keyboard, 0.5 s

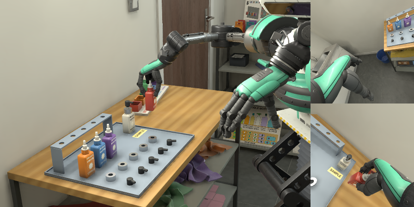R -35 496 1468, 0 100 0, -93 0 37, 26, tips 15 25 124, 24 65 126, 6 67 124, -10 42 56, -22 42 51. L 195 362 826, 0 100 0, 99 0 16, 96, tips 15 12 123, 21 -106 124, 4 -106 125, -13 -107 122, -28 -104 102. Base. Camera 636, -1 34 94, 100 3 0

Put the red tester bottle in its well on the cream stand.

R> a37 r7 w109 q4 x15
